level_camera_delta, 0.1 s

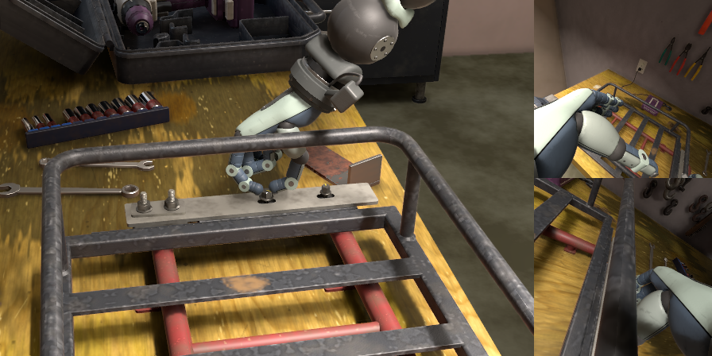R 11 491 807, 3 97 -24, -97 8 22, 0, tips 12 30 90, 16 48 93, 5 38 53, -8 36 47. L 242 119 583, -71 53 46, 44 -17 88, 81, tips 13 10 103, 18 -89 104, 3 -89 105, -11 -90 102. Camera 1470, 1 50 86, 100 -2 0

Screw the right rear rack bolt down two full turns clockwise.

R500500501500500500502t500498500i500502500m500500500r500500500 L500500500500500500500
